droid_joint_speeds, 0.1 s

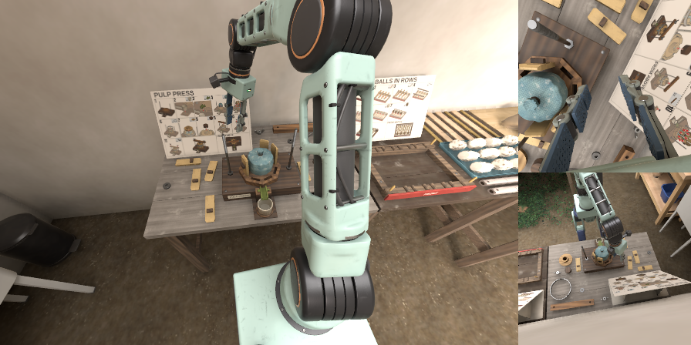R joints 9 33 22 79 -2 66 -118, 595 102 237, 4 18 -98, 79 60 14, 46. Torso joints 338. Base. Camera -5 120 669, 62 -12 -78, -19 -98 0

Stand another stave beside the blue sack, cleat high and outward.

[-0.96, -0.32, -0.28, 0.72, -1.07, -0.90, 0.88, 0.67, 0.000, 0.000, 0.000, 0.00]
